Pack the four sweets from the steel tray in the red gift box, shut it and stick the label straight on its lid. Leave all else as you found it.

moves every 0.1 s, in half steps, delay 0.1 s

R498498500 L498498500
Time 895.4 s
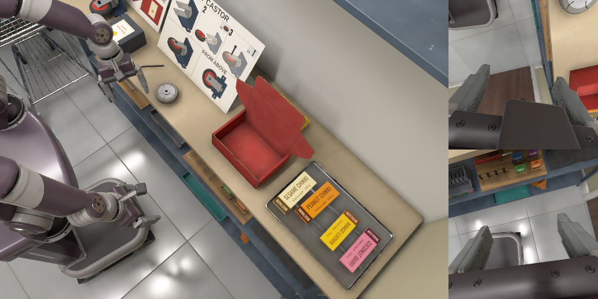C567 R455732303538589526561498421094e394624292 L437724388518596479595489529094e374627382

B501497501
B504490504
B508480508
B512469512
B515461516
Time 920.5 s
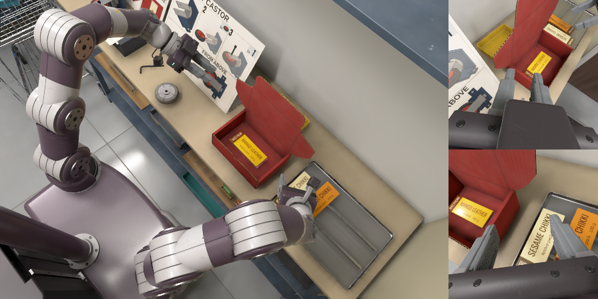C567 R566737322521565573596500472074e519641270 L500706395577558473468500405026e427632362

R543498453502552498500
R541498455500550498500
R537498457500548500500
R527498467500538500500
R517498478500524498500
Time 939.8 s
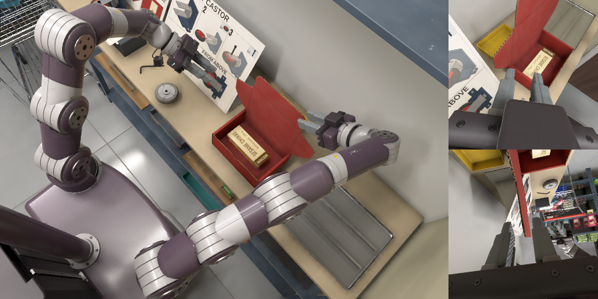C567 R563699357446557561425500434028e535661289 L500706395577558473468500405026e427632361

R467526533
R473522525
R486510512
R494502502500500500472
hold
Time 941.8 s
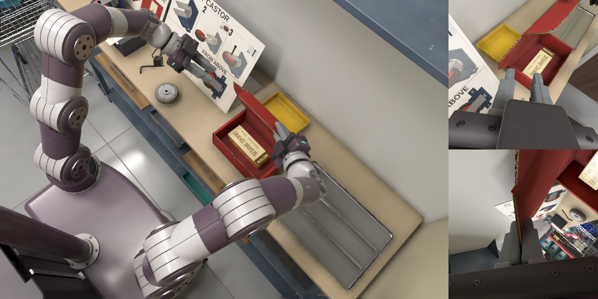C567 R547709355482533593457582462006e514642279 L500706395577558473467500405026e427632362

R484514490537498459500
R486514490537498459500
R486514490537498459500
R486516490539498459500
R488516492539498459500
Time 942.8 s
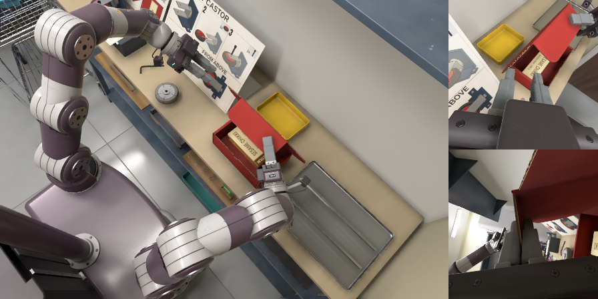C567 R542718350486478597529592525006e525667282 L500706395577558473468500405026e427632361

R494502496510500488500
R496498498504500496500
R500492502492500510500
R502488504481500522500
R506482506473500529500
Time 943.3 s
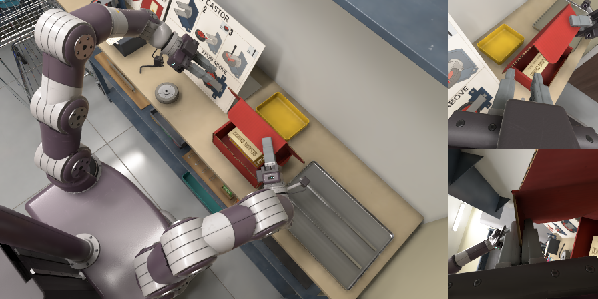C567 R542719350486477596530592526006e527670283 L500706395577558473468500405026e427632361

R508478506467498537500
R510478508463498541500
R510478510463500541500
R512478510463500543500
R514478510463500541500
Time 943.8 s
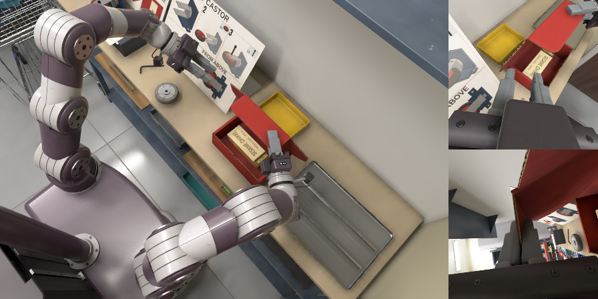C567 R544713353489506599493600494006e519653280 L500706395577558473468500405026e427632361

R516480512463500541500
R516482512467500537500
R512486508475500529500
R508490506484500520520
R504494502492500510500
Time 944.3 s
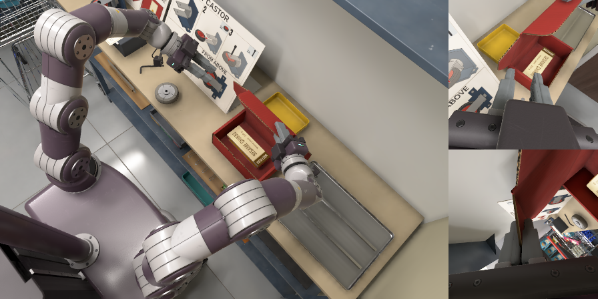C567 R548709356482531594461585465009e515644279 L500706395577558473468500405026e427632361

hold
hold
R498496494
R501490478
R507484460500500500500
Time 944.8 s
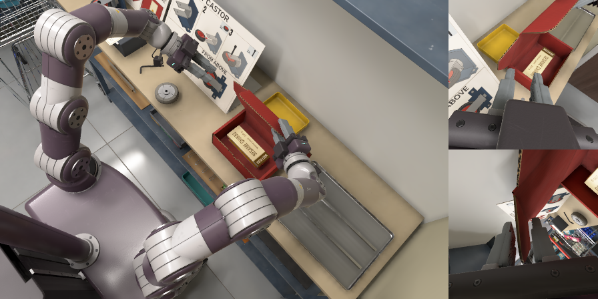C567 R549709356481532593458583463026e515643279 L500706395577558473468500405026e427632361

R515480438496500504500
R524480427492500508500 L500498498
R535498443480502520500 L510506502504510500500
R547516469465504529500 L522516509508520500500
R550526487459504535500 L532522515510526502500
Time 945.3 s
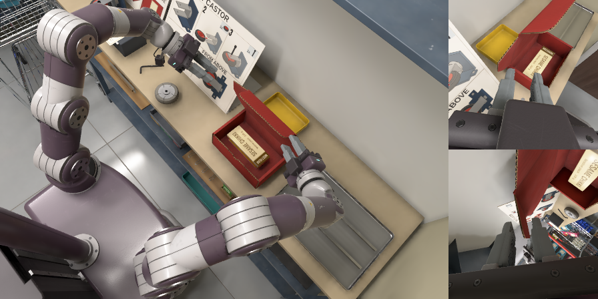C567 R555706341479540589449573455026e516640272 L501707396576558470462502407026e428633363

R548528493459504535500 L536522517510530502500
R546526491461504535500 L534524515510530500500
R544524489461504533500 L532522513510530500500
R540522489463504531500 L532522513510530500500
R534520493467504527500 L532522515510528500500
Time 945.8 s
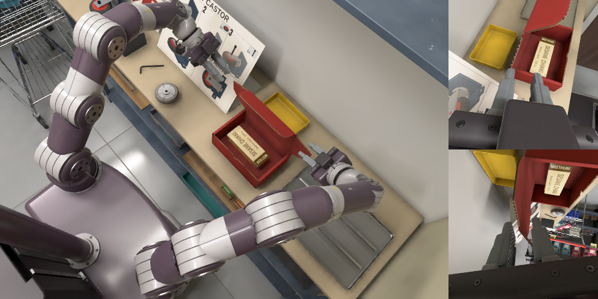C567 R569714338464562570430532436026e529649276 L511713400564563456438509422026e438645373

R524514497478504519500 L526518513510522500500
R512506498488502512500 L516514508508516500500
R502500498496502504500 L506506502504508500500
hold
R496498498500500500500
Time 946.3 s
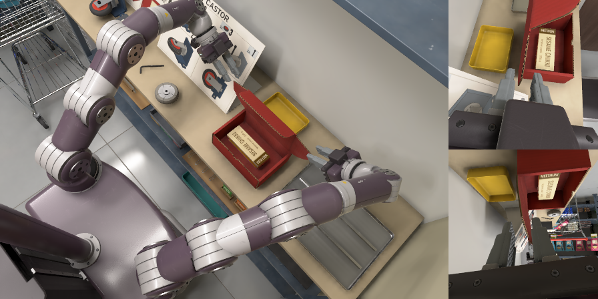C567 R574717338457566561426512434026e537659280 L516718403555567450426512434026e446656379

hold
hold
hold
hold
R490508508 L504508492
